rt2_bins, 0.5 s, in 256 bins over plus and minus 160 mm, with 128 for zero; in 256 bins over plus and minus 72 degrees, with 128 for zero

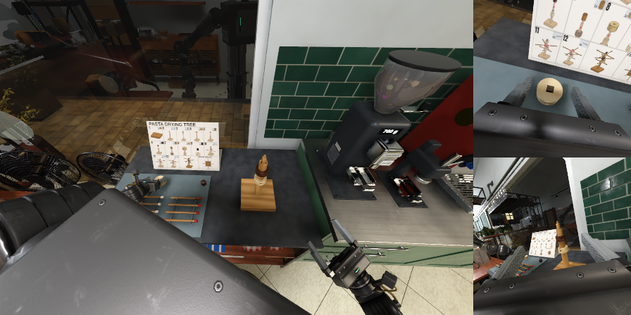R 372 -130 1092, 48 84 24, 87 -50 0, 110. L 341 664 875, 73 37 -58, 46 -89 0, 78. Base. Camera 119 37 1611, 58 31 -75, 47 -88 0

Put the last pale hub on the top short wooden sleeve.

0 128 128 128 128 128 128 0 139 134 97 128 128 128 74 128 128 128
